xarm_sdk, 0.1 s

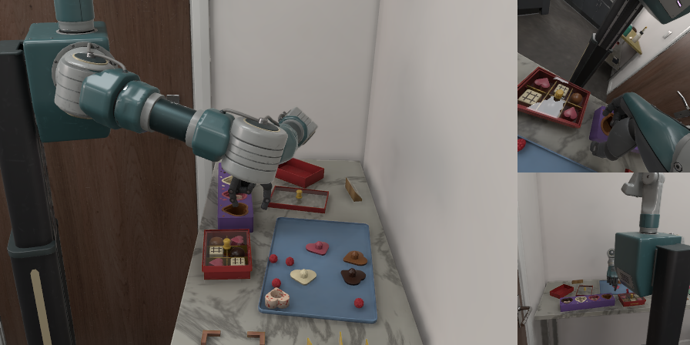R 403 -73 93, 0 0 -100, -91 42 0, 36, tips 15 12 124, 15 81 126, 6 44 74, -10 40 66, -22 39 59. Base. Camera 97 -1210 716, 25 87 -42, 96 -27 1
arm.set_servo_cartesian([402.7, -72.8, 92.8, -180.0, 0.0, -114.9])
arm.set_gripper_position(316)
arm.move_thumb(15.0, 11.9, 124.5)
arm.move_index(14.9, 81.4, 125.7)
arm.move_middle(6.5, 43.9, 74.4)
arm.move_ring(-9.8, 39.9, 65.8)
arm.move_little(-21.7, 39.0, 59.3)
base.move(0.0, 0.0, 0.0)

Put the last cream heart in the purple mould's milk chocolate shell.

arm.set_servo_cartesian([400.0, -124.6, 93.4, -180.1, 0.0, -118.4])
arm.set_gripper_position(320)
arm.move_thumb(15.2, 11.2, 124.5)
arm.move_index(15.0, 81.6, 125.7)
arm.move_middle(6.5, 43.9, 73.7)
arm.move_ring(-9.9, 39.8, 65.8)
arm.move_little(-21.6, 39.0, 59.3)
base.move(0.0, -0.1, 0.0)
